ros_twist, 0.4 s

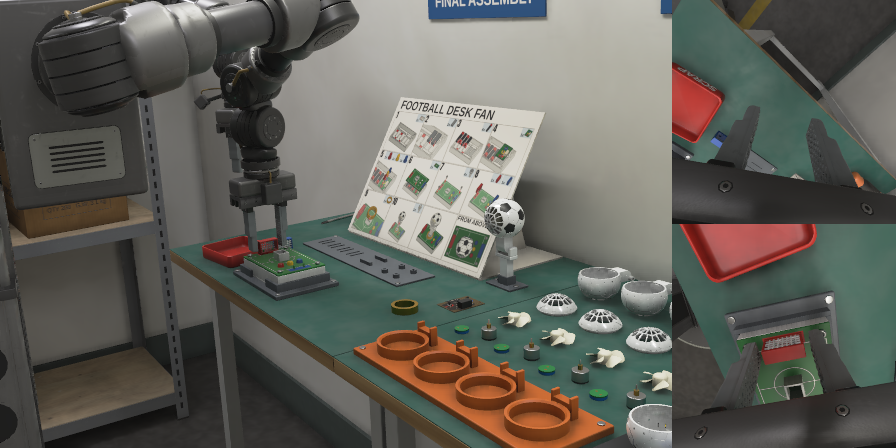R 367 82 58, 0 0 -100, 99 16 0, 46. L 411 360 152, 0 0 -100, 78 63 0, 45. Base. Camera -32 -1339 469, 34 91 -25, 93 -37 -6

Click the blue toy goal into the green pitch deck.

right_twist: {linear: {x: 0.003, y: -0.027, z: 0.070}, angular: {x: 0.00, y: 0.00, z: 0.00}}
right_gripper: {position: 0.046}
left_twist: {linear: {x: 0.011, y: -0.091, z: -0.034}, angular: {x: 0.00, y: 0.00, z: -0.18}}
left_gripper: {position: 0.042}
cmd_vel: {linear: {x: 0.000, y: 0.000}, angular: {z: 0.000}}
